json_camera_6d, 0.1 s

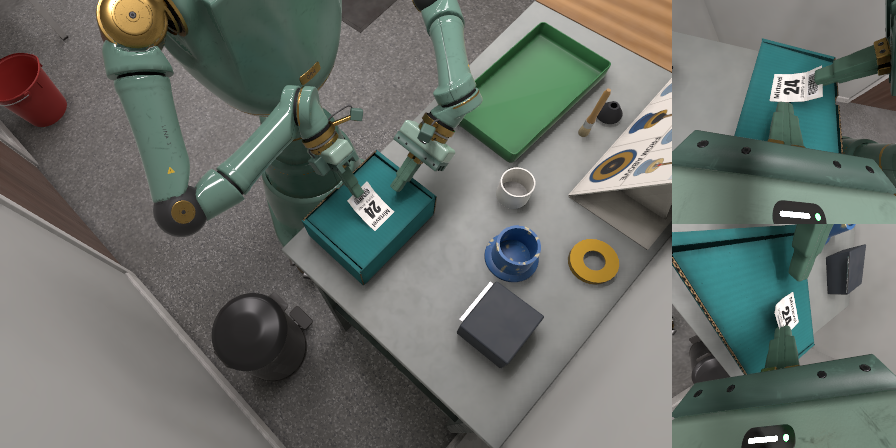R 42 -69 1022, 52 72 45, 45 22 -87, 0. L 128 -82 1020, -49 77 40, -69 -63 37, 0. Base. Camera 1053, -13 -39 -91
{"right": {"position": [0.042, -0.069, 1.022], "rotation": [0.723, -0.658, 0.209, 0.450, 0.219, -0.866], "gripper": 0.000}, "left": {"position": [0.128, -0.082, 1.020], "rotation": [-0.533, 0.094, -0.841, -0.687, -0.629, 0.365], "gripper": 0.000}, "base": [0.000, 0.000, 0.000]}

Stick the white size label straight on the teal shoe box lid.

{"right": {"position": [0.041, -0.067, 1.036], "rotation": [0.722, -0.660, 0.207, 0.450, 0.220, -0.865], "gripper": 0.000}, "left": {"position": [0.116, -0.066, 1.024], "rotation": [-0.525, 0.077, -0.848, -0.686, -0.627, 0.368], "gripper": 0.000}, "base": [0.000, 0.000, 0.000]}
